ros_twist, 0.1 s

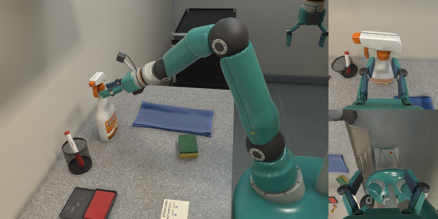R 434 60 300, 0 0 -100, 0 -100 0, 96. L 203 731 208, 1 91 -41, 100 -1 0, 42. Camera -610 323 728, 79 20 -57, 21 -98 -5

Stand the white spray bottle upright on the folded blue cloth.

right_twist: {linear: {x: 0.000, y: 0.000, z: 0.000}, angular: {x: 0.00, y: 0.00, z: 0.00}}
right_gripper: {position: 0.096}
left_twist: {linear: {x: -0.003, y: 0.070, z: -0.033}, angular: {x: 0.00, y: 0.00, z: 0.00}}
left_gripper: {position: 0.042}
